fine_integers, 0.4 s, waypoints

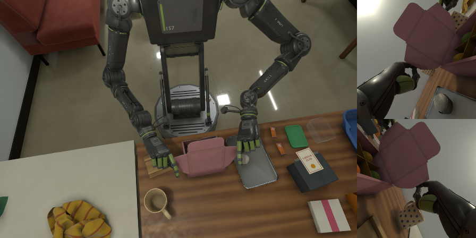R 618 -106 101, 78 3 -63, 49 60 63, 0, tips 32 78 94, 28 110 122, 5 40 64, -10 37 59, -22 37 55. L 581 214 101, 76 15 -63, -61 46 -64, 0, tips 33 -78 94, 28 -110 122, 5 -40 64, -10 -38 59, -22 -38 55. Base. Camera 795 -14 876, -45 -3 -89, 5 100 -6
61839,-10559,10124,10120,20732,5167,0,3250,7763,9410,2850,11018,12155,548,4043,6385,-998,3726,5913,-2183,3711,5456,58096,21421,10143,-12431,19166,-4107,0,3272,-7832,9420,2820,-10969,12167,525,-4040,6368,-995,-3750,5907,-2168,-3773,5477,0,0,0

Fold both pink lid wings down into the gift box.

61457,-10202,10067,10382,20641,5044,0,3321,7796,9395,2903,11046,12142,546,4045,6375,-1004,3732,5889,-2158,3693,5536,57828,21058,10008,-12538,19137,-3968,3,3266,-7817,9443,2884,-11012,12147,525,-4042,6358,-1004,-3762,5887,-2206,-3783,5547,-6,3,-2
